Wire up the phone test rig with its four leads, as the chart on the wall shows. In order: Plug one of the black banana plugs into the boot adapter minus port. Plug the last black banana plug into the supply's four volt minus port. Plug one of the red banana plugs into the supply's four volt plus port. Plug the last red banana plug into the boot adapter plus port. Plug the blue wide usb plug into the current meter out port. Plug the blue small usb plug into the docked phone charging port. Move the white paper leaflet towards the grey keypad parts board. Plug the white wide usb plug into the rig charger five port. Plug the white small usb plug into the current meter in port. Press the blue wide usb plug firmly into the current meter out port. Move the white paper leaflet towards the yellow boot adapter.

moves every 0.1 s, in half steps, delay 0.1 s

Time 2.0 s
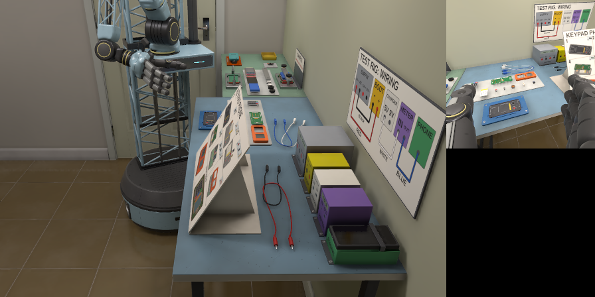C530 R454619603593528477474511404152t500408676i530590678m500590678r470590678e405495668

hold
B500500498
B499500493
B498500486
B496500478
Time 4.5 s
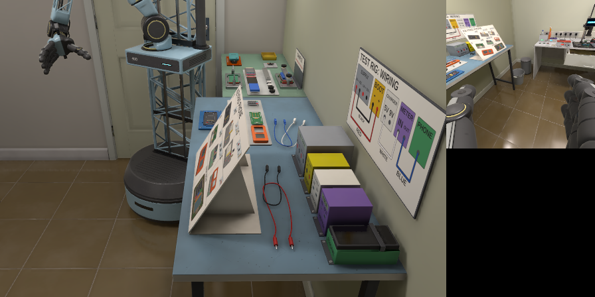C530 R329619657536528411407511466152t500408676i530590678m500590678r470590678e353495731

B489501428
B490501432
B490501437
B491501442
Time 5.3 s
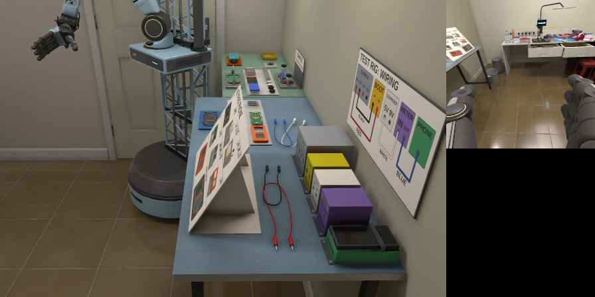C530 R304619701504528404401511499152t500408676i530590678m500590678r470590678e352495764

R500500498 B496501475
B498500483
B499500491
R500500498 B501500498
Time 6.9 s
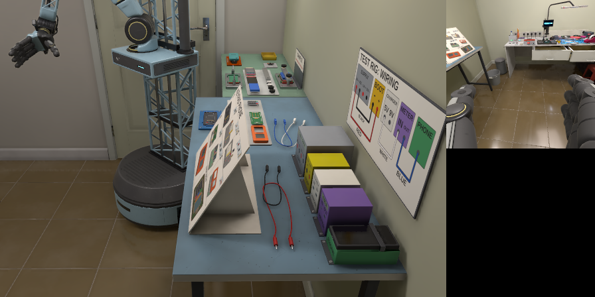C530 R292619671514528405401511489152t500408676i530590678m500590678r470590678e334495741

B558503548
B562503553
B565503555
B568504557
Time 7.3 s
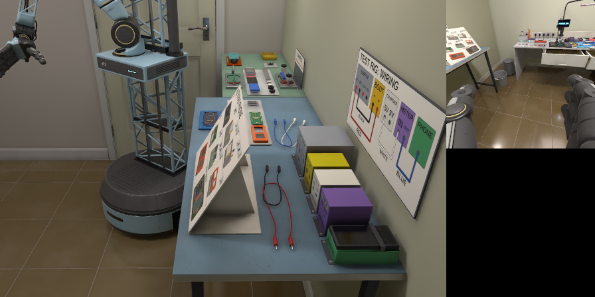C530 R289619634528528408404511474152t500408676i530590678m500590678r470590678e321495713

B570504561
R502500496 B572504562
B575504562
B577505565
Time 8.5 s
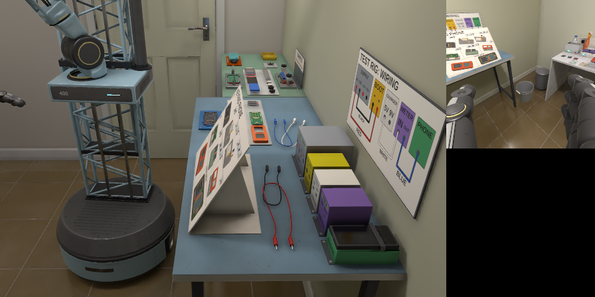C530 R326619507573528438433511426152t500408676i530590678m500590678r470590678e310495592

B579505565
B578505565
B577505562
B574504561
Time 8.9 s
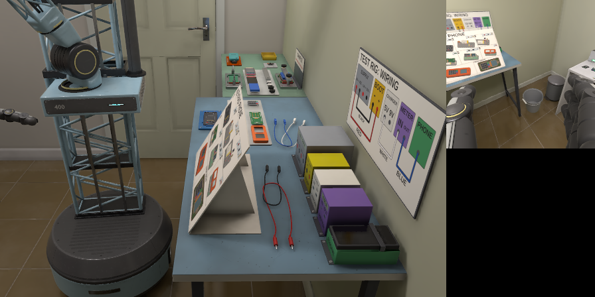C530 R354619471584528453449511415152t500408676i530590678m500590678r470590678e322495551

B572504559
R500500502 B569504557
B567504556
B564503552
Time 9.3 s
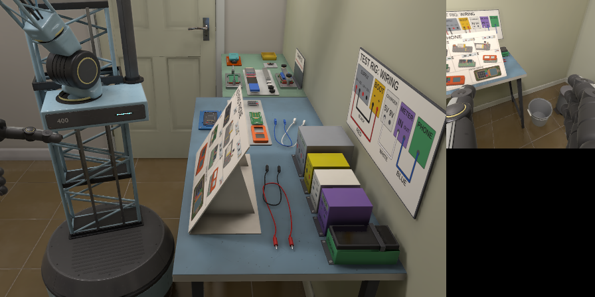C530 R385619443591528468464511407152t500408676i530590678m500590678r470590678e340495516

B561503549
B557502546
B554502544
B550502540
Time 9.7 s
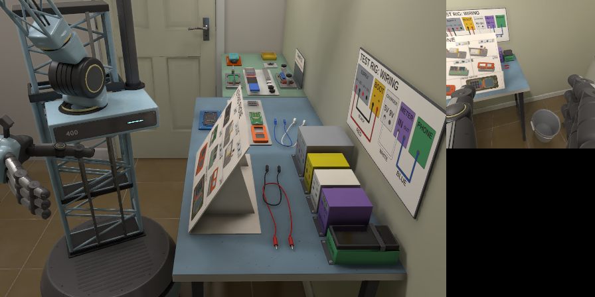C530 R410619427594528480476511403152t500408676i530590678m500590678r470590678e359495489

B546502538
B541501533
R498498502 B537501529
B532501526
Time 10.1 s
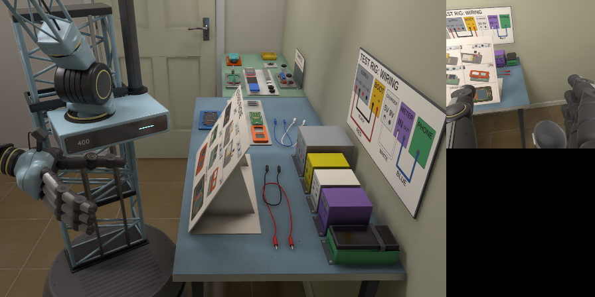C530 R437619413596528492488511401152t500408676i530590678m500590678r470590678e377495471

B527501523
B523500517
R496500500 B518500513
B513500510
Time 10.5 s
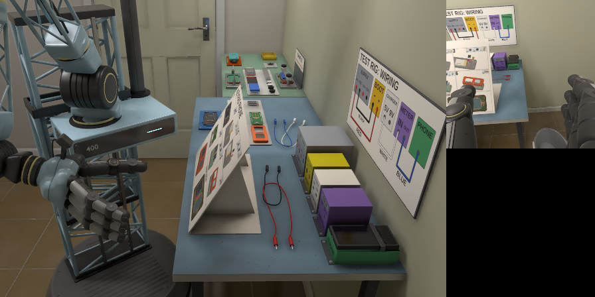C530 R450619408596528497494511401152t500408676i530590678m500590678r470590678e388495461

B508500508
hold
hold
hold
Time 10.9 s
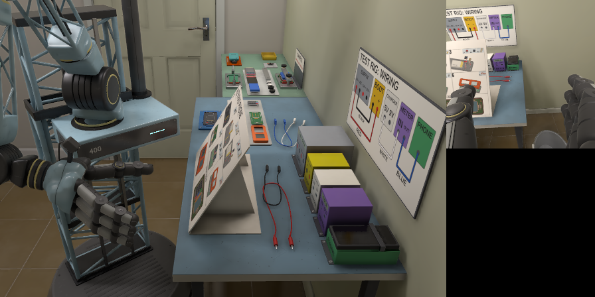C530 R454619406596528499496511401152t500408676i530590678m500590678r470590678e392495458

hold
hold
hold
hold
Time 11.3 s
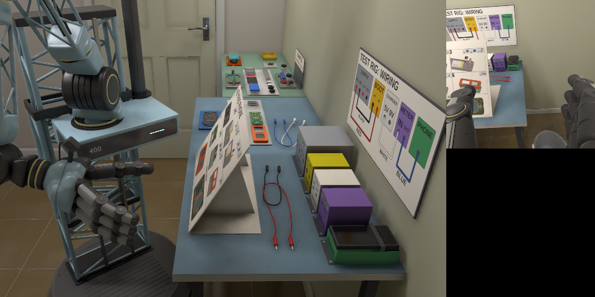C530 R454619406596528499496511401152t500408676i530590678m500590678r470590678e392495458

hold
Ri500501500r500501500
Ri500507497r500507497
Ri500517491r500517491
Ri500524487r500524487
Ri500522487r500522487
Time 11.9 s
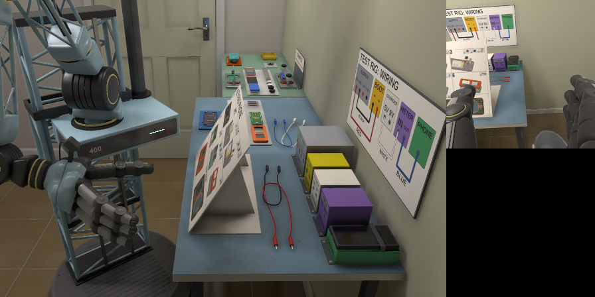C530 R454619407596528499496511401152t500408676i530594677m500590678r470594677e392495458

Ri500517488r500517488
hold
Ri500505495r500505495
Ri500505496r500505496
R504496500498500502500t500502500i500505495m500498500r500505495
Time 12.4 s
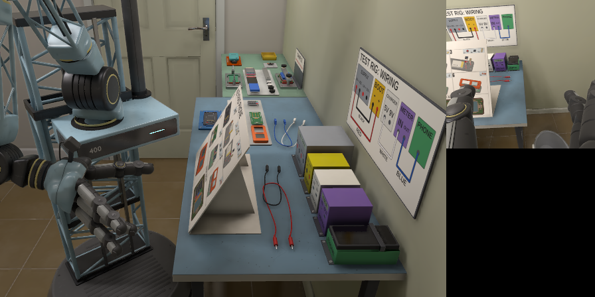C530 R454619407596528499496511401152t500407676i530619662m500590678r470619662e392495458

R521486507485496510500t500506500m500495500
R543474513470494518500t500509500m500492500
R560464519456490527500t500510500m500490500
R564460520452490532500t500510499m500490499
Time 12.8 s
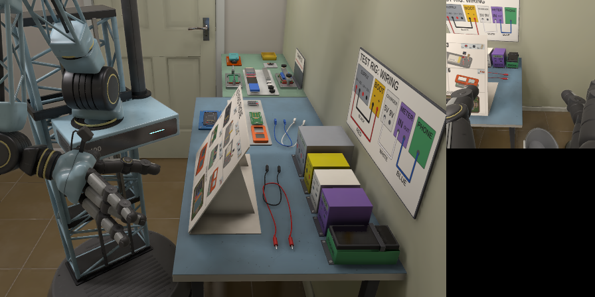C530 R459616408593536498499497400145t500415676i530619662m500583679r470619662e395492464

R566456520449488536500t500509499m500489499
R570456523447488538500t500507500m500489500
R572456523445486540500t500506500m500489500
R578452524441482541500t500506500m500489500
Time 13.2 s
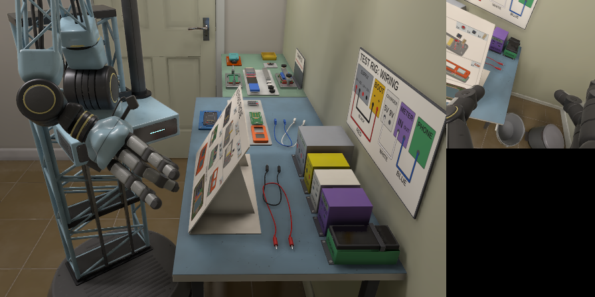C530 R473608412582555489512463408122t500424676i530619662m500570678r470619662e403481489

R585446526436476545500t500507500m500489500
R593442527432472546500t500508500m500489500
R597442528434470546500t500508499m500489500
R593444527439468539500t500509500m500488500
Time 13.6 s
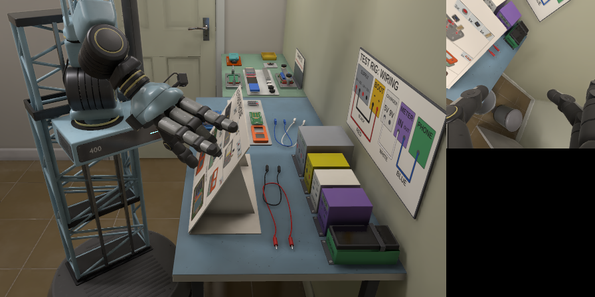C530 R488599416568569476538438431104t500431676i530619662m500558678r470619662e405477515

R585448526448468532500t500509500m500488495
R581452526456466527500t500509500m500488490
R583456532461460523500t500509500m500489485
R584460542463454522500t500509500m500490487
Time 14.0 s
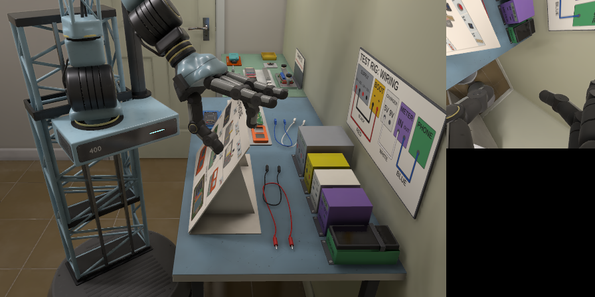C530 R508588421557573463569433473076t500441676i530619662m500541671r470619662e405477524

R578470554467452520500t500509499m500490492
R573480563470450518500t500510494m500490496
R568492575472448519500t500511489m500491499
R561502582472448517500t500511485
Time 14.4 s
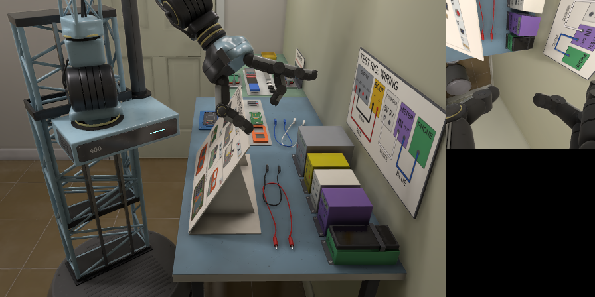C530 R523582433559573466580442514053t500453673i530619662m500529660r470619662e406477525

R555510591474448517500t500511487
R553518597474448515500t500510491
R550520601474448515500t500508496
R548522603474448513500t500506499
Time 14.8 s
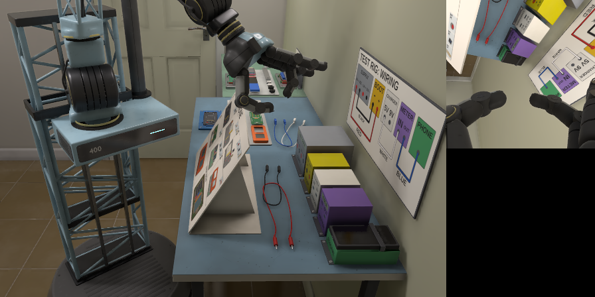C530 R535585451561575473574458553034t500467658i530619662m500524660r470619662e407477525

R548522603474446513500t500505501
R548524601476446513500t500499500m500498499
R545528598480444516500t500500499i500503497m500495498r500503497
R539536593484444518500t500502500i500506495m500500499r500506495
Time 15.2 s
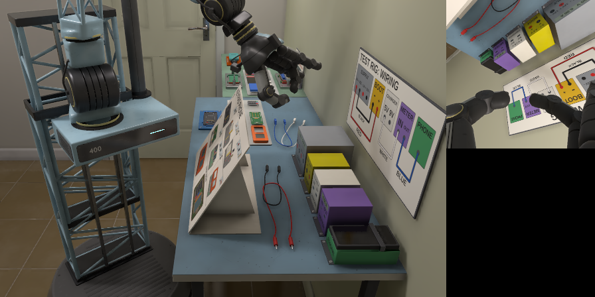C530 R544589472562577483552477583030t500470658i530619662m500523660r470619662e409477523

R532546586489440523500t500502500i500506495m500499500r500506495
R522556581493438527500t500503501i500504497m500503501r500504497e553510426
R515568574498438532500i500503497r500503497e563516409
R506574565500438532500e574524404
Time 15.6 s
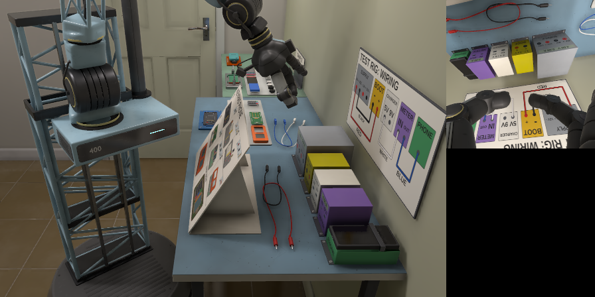C530 R550599490551586500515491598027t500472658i530623659m500523660r470623659e417478513

R501580559504438533500t500501500e582532407
R495582554504440531500e587540410
R492586549507440529500e594544423
R490588549507438527500e599550429
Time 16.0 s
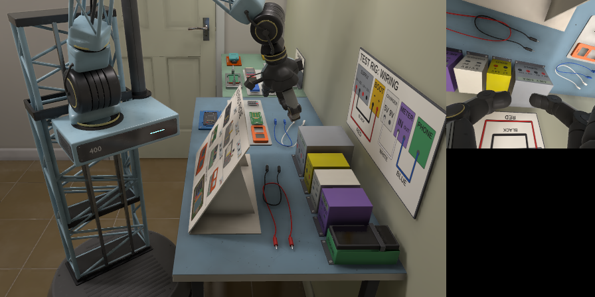C530 R549616502527594519475488596028t500473658i530625657m500524660r470625657e432484495

R490592553508438521500e599558433
R490594553506438515500
R491580545505448509500
R494560535503460504500
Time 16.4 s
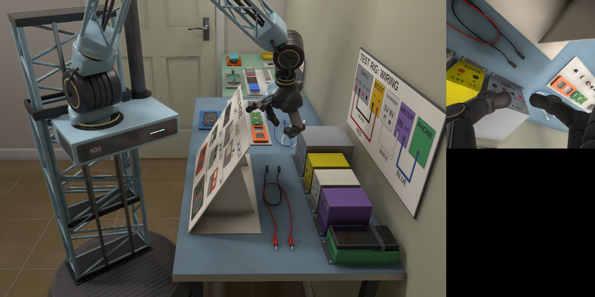C530 R547634513503595530439479576028t500473658i530625657m500524660r470625657e452495481

R496534520502478502500
R497514508500492500500
hold
hold
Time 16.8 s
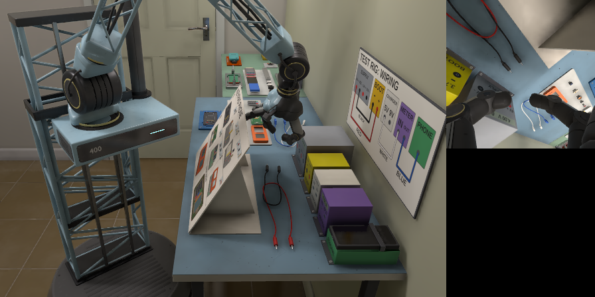C530 R546641517498595531429477567027t500473658i530625657m500524660r470625657e460502476

hold
hold
R500520498t500501500
R503544494498498500500m500499500
R507574491498496500500
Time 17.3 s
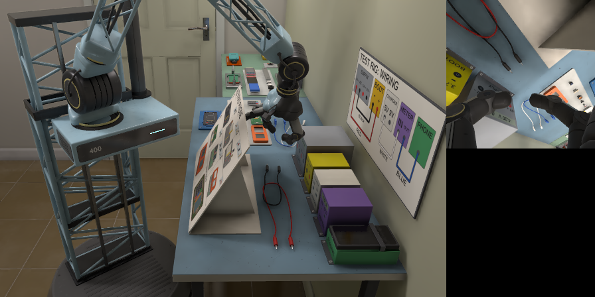C530 R546642517498595530429477567027t500473658i530625657m500524660r470625657e460502476

R509590491498496498500
R507596491498496498500
R507588491
R505566495
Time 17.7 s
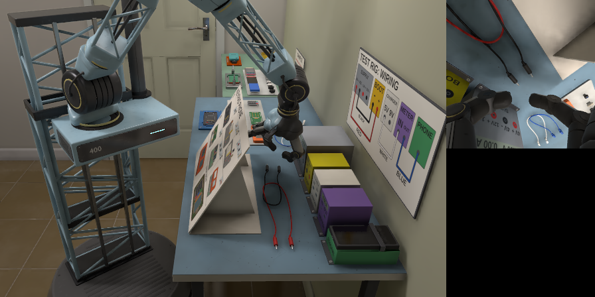C530 R548659515498596529427478565026t500474658i530625657m500523660r470625657e470511472

R502546496498500498500
R500532498e518512504
R500526500e517512506
R500516500
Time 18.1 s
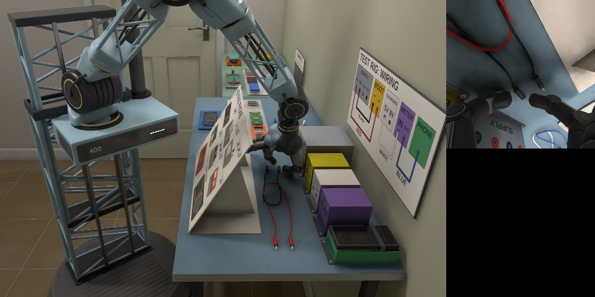C530 R548670514498596529427479565026t500474658i530625657m500523660r470625657e476517470

hold
Rt500502501m500497501
Rt500504501m500495500
R498504500m500495500
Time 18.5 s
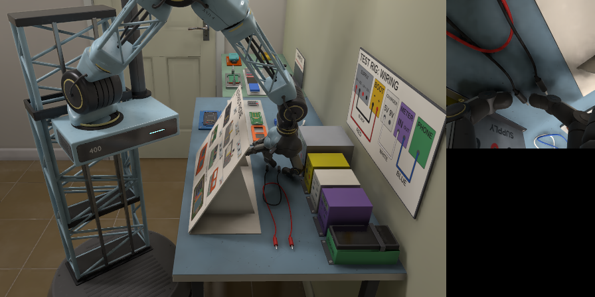C530 R549671514499596528427480565024t500476657i530625657m500523660r470625657e477517471

Rt500503501m500495500
Rt500503501m500495500
Rt500503500m500495500
Rt500503500m500495500
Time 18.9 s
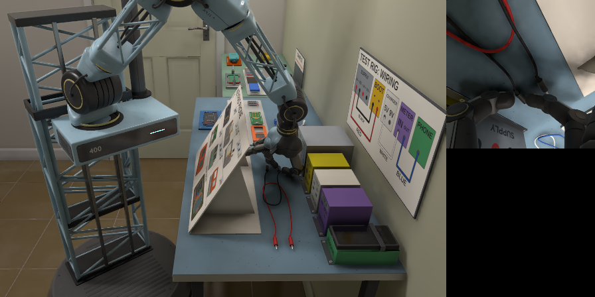C530 R549671514499596528427480565014t500479658i530625657m500517660r470625657e477517471

Rt500503500m500495500
Rt500499500i500499501m500498499r500499501
Rt500500499i500493506m500497497r500493506
hold
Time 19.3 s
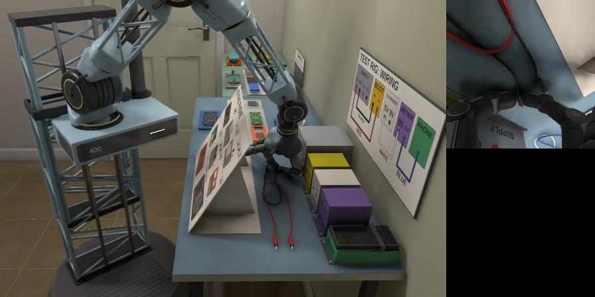C530 R549672514499596528427480565007t500482657i530625657m500512660r470625657e477517470

Rt500503500i500492506m500496498r500492506
Ri500492506r500492506
Ri500492506r500492506
Ri500492505r500492505
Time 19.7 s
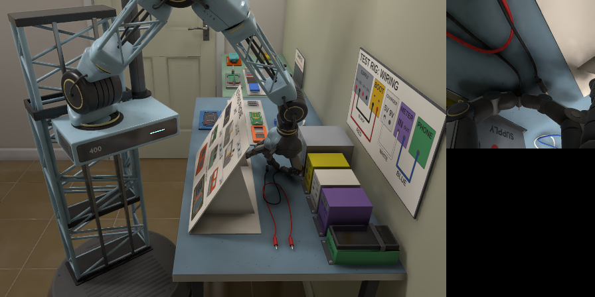C530 R548672514499596528427480565005t500482657i530616664m500510658r470616664e477517470

Ri500492505m500497499r500492505
Ri500492505r500492505
R498500500t500503499i500493504m500495499r500493504
R498492500t500506497m500491496
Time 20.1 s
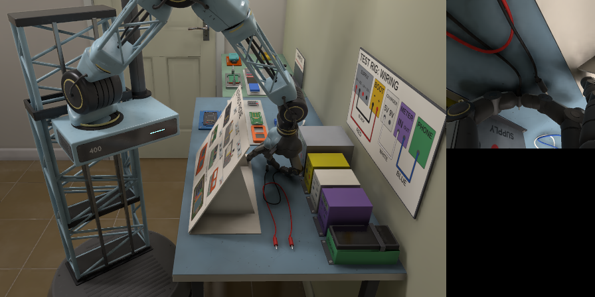C530 R548672514499596528427480565004t500483657i530606670m500510658r470606670e477517470

R500482500t500508496i500495502m500489494r500495502
R500474500t500506497i500495503m500491495r500495503
R500472498498502500500t500505498i500494503m500493497r500494503
R501474490496512502500m500495498
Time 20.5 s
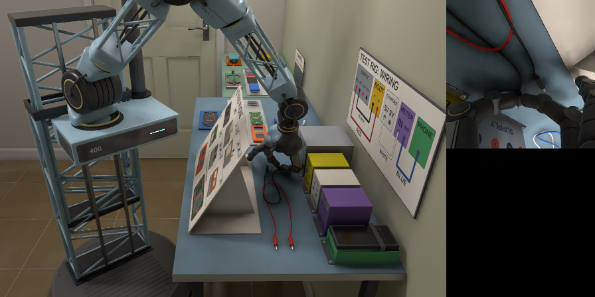C530 R548669514499596528427480565004t500483657i530600674m500510659r470600674e476516471

R500472480494522501500t500504498
R500468466490536501500t500504498m500494497
R499464456486548500500t500505497m500492495
R502462452482556500500t500506497m500491494
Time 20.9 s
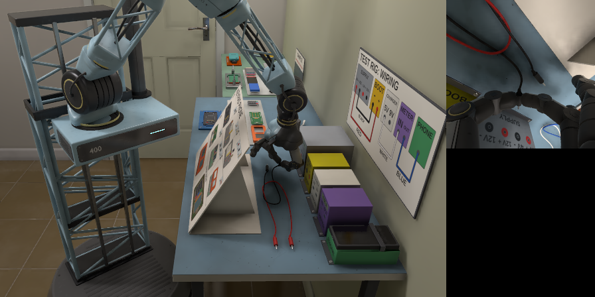C530 R549663510502597524437482576003t500483658i530596676m500510660r470596676e472510475

R502462452484556498500m500489494
R504468454486554496500t500507496m500488493
R507476457489548495500t500508495m500487492r500499500
R520496468490534497500i500499500
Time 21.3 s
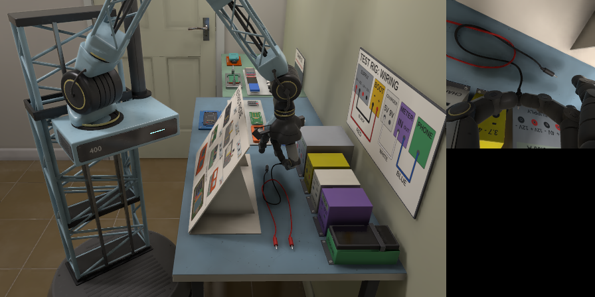C530 R549657501509599513466490594003t500483658i530596676m500510660r470595676e466501487

R528516481494520497500t500509495m500486492
R531532492496510500500
R528530499e535520510
R516518502t500508496m500488494e523514509
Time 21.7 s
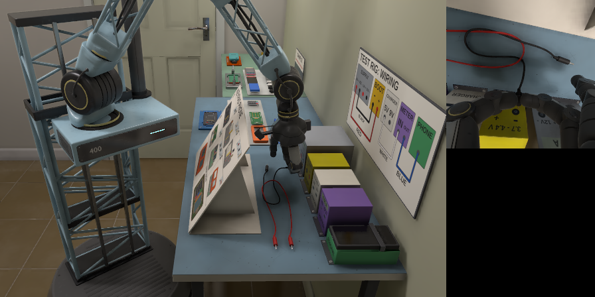C530 R554658495513599506488496599003t500483658i530594676m500510660r470594676e469501491

R506506501t500506497i500499501m500492496r500499501e507504505
Rt500505498m500494497
Rm500494496
hold
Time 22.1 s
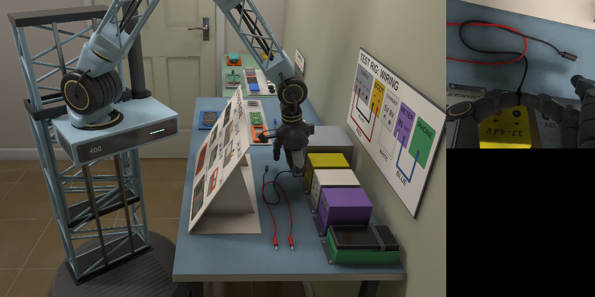C530 R556660495513599505488497599003t500483658i530594676m500510660r470594676e472503493

R500500500500498496500i500501500r500501500
R500498498501498492500
R500498498501498490500
R500496496501498490500
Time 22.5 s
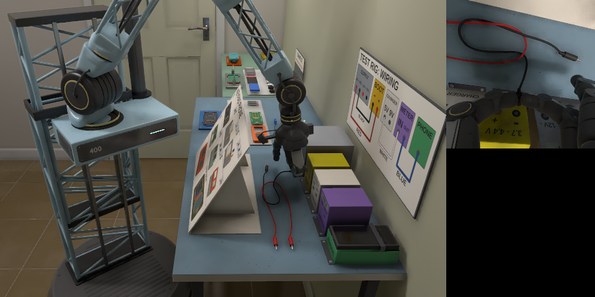C530 R556660495515599505487497599003t500483659i530595677m500510660r470595677e471503492

R500498498501498490500
R500498498501498488500
R502498498501498490500
R504500498503498494500
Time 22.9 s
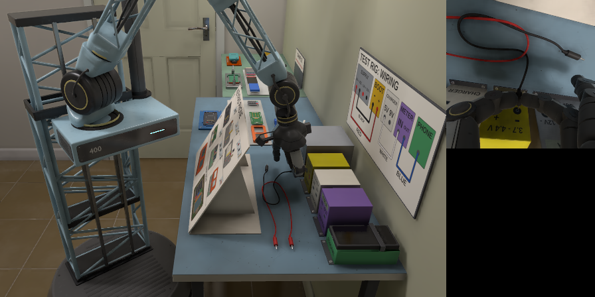C530 R557660495522597506486497599003t500483659i530595677m500510660r470595677e469502490

R508502499
R508504499500500498500
R508502501
R506502501
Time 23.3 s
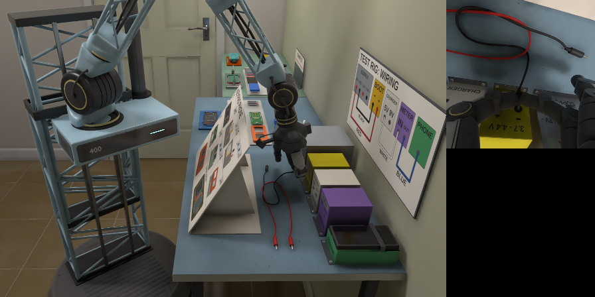C530 R558660494525597507485496599003t500483659i530595677m500510660r470595677e469502488

R508500499
R508500499
R508498501
R508498501
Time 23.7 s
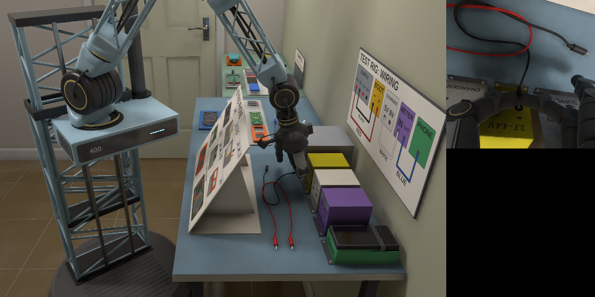C530 R559660494525596507485497599003t500483659i530595677m500510660r470595677e469503489

R506498501
Rt500504498m500495498
R502500498t500504498m500494498
Rt500505497m500493497
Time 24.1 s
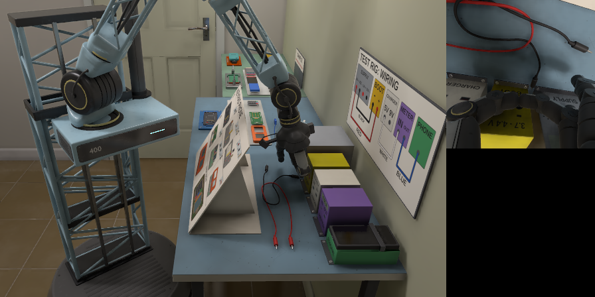C530 R560660495525596507485497599000t500486657i530595677m500506658r470595677e470503489

Rt500506497m500492496
Ri500500499m500491496r500501499
Rt500504498i500508496m500496498r500504498
Rt500497500i500520488m500506501r500514492
Rt500493501i500522486m500512502r500527483
